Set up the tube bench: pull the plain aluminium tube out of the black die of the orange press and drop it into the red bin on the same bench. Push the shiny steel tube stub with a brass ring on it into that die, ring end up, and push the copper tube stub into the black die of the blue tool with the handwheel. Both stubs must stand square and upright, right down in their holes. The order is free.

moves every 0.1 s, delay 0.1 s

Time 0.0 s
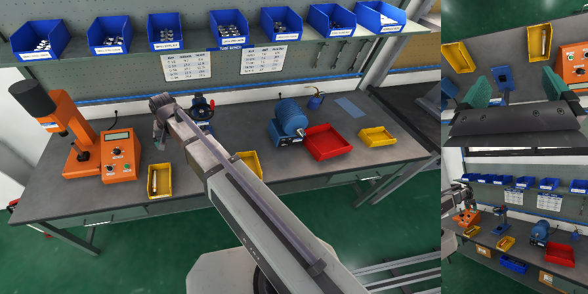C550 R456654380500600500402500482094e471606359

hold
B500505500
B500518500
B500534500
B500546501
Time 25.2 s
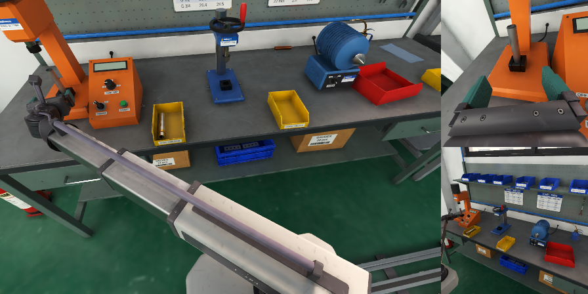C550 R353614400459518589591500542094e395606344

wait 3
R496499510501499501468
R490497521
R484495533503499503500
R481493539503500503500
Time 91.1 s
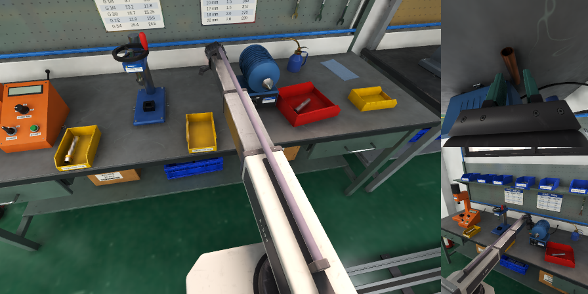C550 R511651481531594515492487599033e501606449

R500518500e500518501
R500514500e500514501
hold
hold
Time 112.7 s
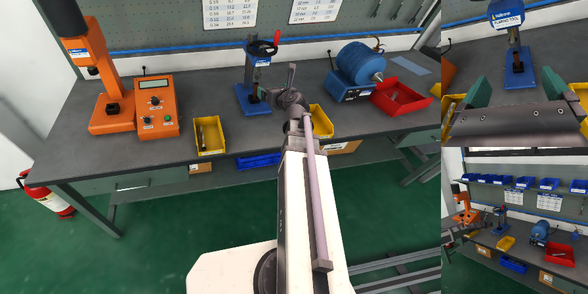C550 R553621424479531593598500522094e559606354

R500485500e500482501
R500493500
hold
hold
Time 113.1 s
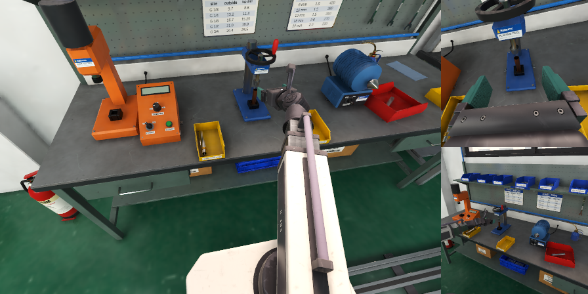C550 R553622424480533592598500522094e559606354

R494501498500497496500
R488503496500494492500
R481506494500490487500
R475508491500486482500
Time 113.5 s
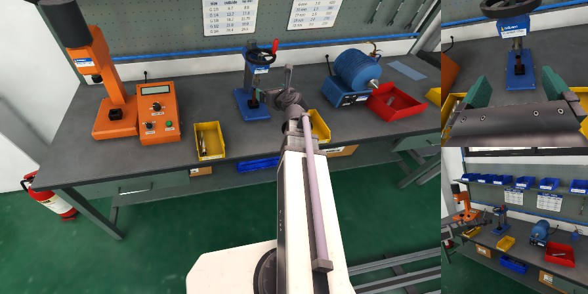C550 R551622423478534591597495526094e557606354

R469510488500482478500
R465512486500479475500
R464513485501478474500
R465514485501477473500
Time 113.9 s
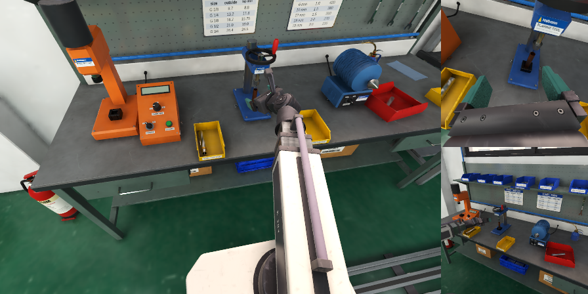C550 R539626419468542585582467547094e552606352

R466515484501477474500
R467515483501476474500
R469515483502476475500
R471515483502476475500
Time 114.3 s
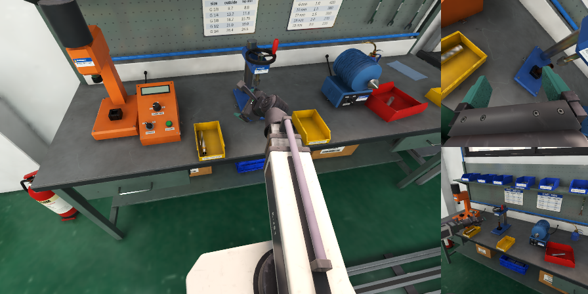C550 R525632412460554574545441567094e543606351

R473515483502476476500
R474515482502475476500
R475514482503475476500
R476514482503475477500
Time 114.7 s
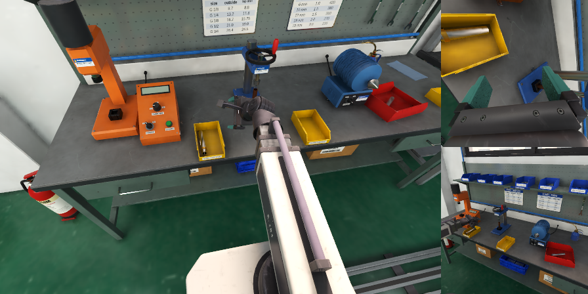C550 R512639404458568560490430571094e533606349

R478514482502475477500
R479514482502475477500
R481512483503475477500
R482512483503474477500
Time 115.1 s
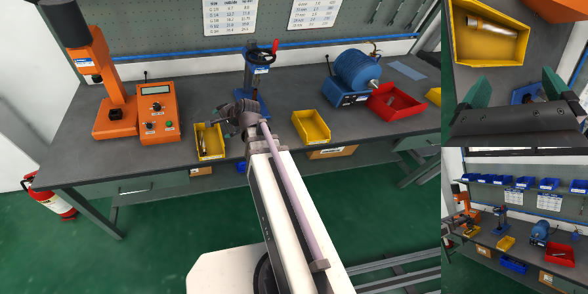C550 R504644397462578550449437559094e526606348

R483511483502474477500
R484510484502474477500
R485509484502474477500
R486507485502475478500
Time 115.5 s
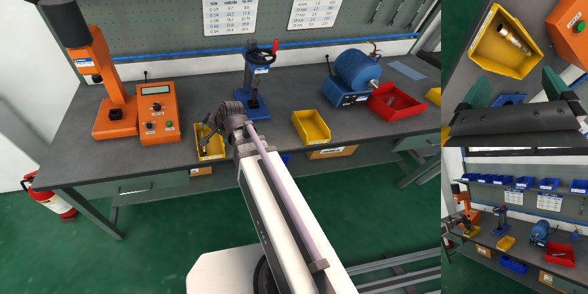C550 R496648390473587541414459530094e517606346

R488505487502477480500
R490504489501480482500
R492503491501484486500
R493501494501488489500
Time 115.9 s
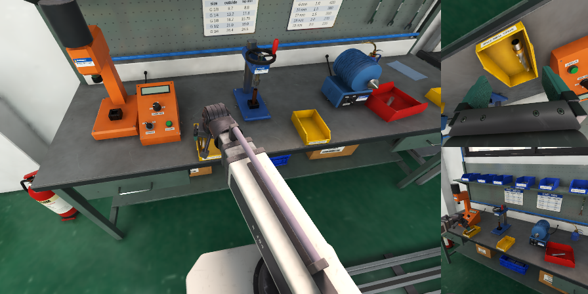C550 R491650385487592537401487497094e507606343

R495501495500491492500
R497501497500494495500
R498500499500497498500
R499500500500499499500
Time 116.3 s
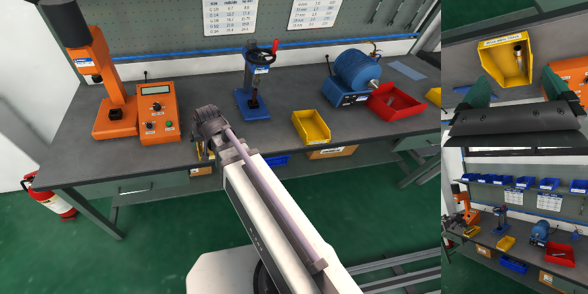C550 R489651382493593536401499483094e503606342

R500500500
hold
hold
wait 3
R498498512503500503460
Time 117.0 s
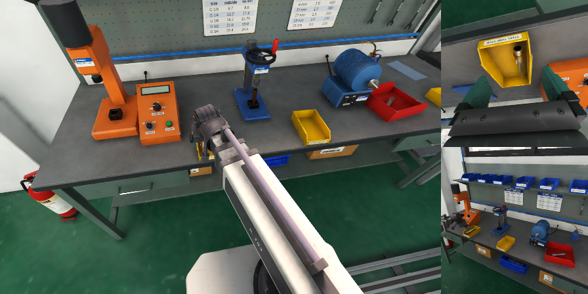C550 R489651382493593536402500482094e503606342

R495496525505500507460
R493494534506500509460
R492493534507500509500
R493493529506500508500
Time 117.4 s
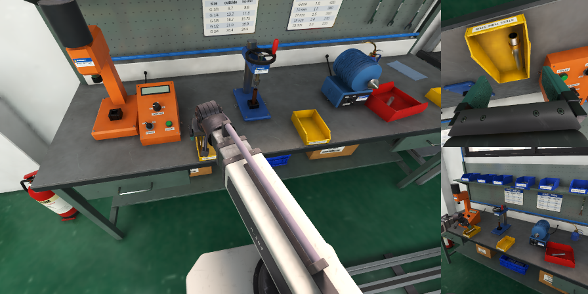C550 R487650391486590541402493482094e504606348

R495495520504500506460
R498497510502500503460
R500498503501500501465
R500499500
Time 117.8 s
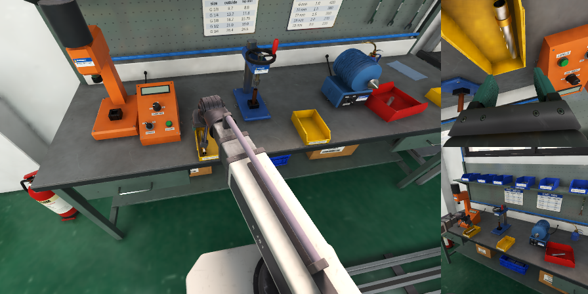C550 R485648400479586546403486481062e505606354

hold
hold
hold
hold
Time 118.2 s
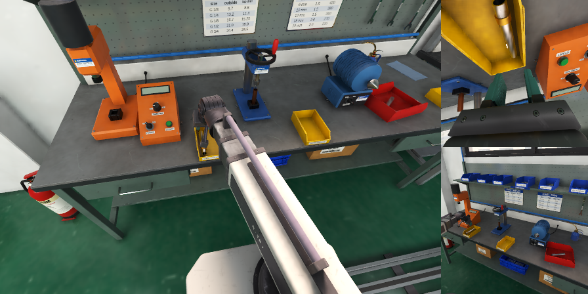C550 R485648400479586547403486481036e505606354

hold
R499500500
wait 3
R500503500
R500509500e500509499
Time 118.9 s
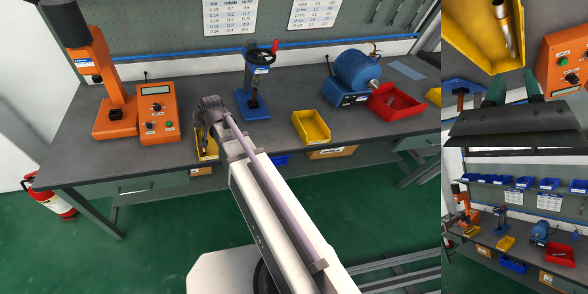C550 R485648400479586547403486481036e504606354

R500517500e500517500
R500525500e500521501
R500529500e499524502
R500529500e499523502
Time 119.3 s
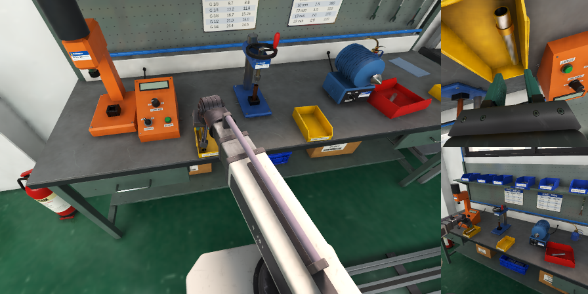C550 R485648400479586546403486481036e504604354

R500526500e500523500
R500519500e501521497
Re501511497
hold
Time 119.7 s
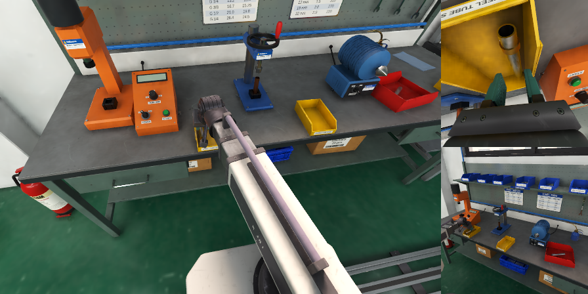C550 R485648400479586547403486481036e504605354

hold
R500500500
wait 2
R500503500e500503499
R500508500e500508499
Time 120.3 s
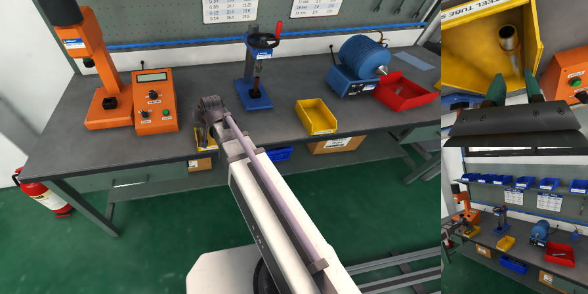C550 R485648400479586547403486481036e504606354

R500512500e500513499
R500511500e500511499
hold
hold
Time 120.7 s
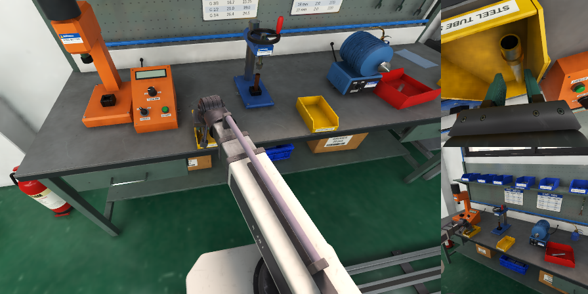C550 R485648400479586547403486481036e504605354

hold
R500502500497500500500
R500505500495499499500
R500507501493499496500
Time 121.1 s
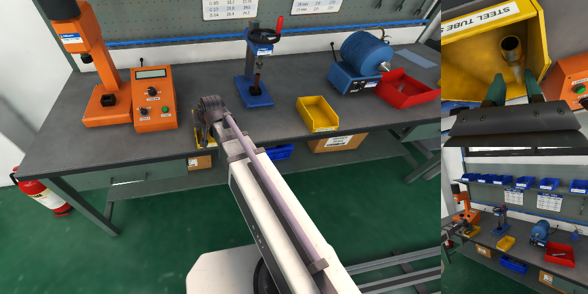C550 R485648400479587545403486482036e504606354

R500507501493499494500
R501506501494500492500
R503505501495500491500
R503503501496500492500
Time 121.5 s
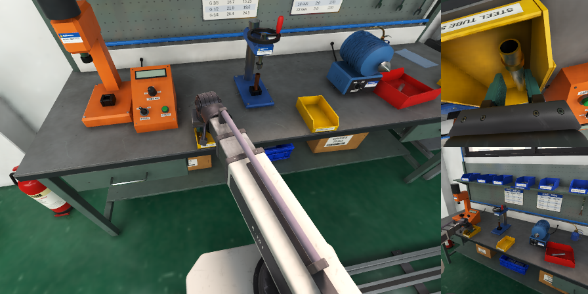C550 R485651400487592536402493482036e502606359

R502502501497500494500
R501501500499500496500
hold
hold
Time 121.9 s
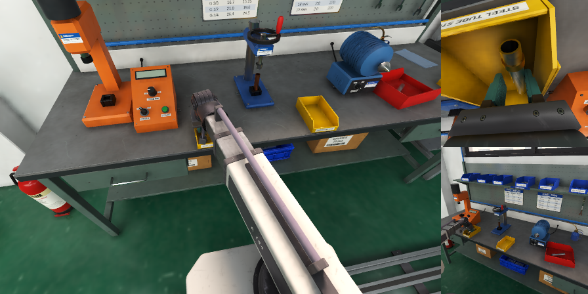C550 R486652400494594533402500482036e499606361

R500501500500500500464
hold
hold
hold
hold
